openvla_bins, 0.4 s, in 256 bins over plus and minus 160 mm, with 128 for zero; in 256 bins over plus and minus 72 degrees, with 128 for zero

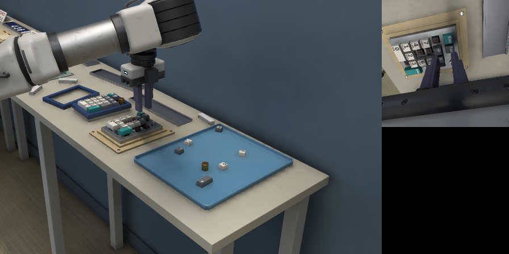R -127 -58 1262, -4 89 45, 73 -29 62, 21. Base. Camera 593, 3 -89 -45

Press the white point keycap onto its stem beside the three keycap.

186 153 94 128 117 123 49 128 128 128
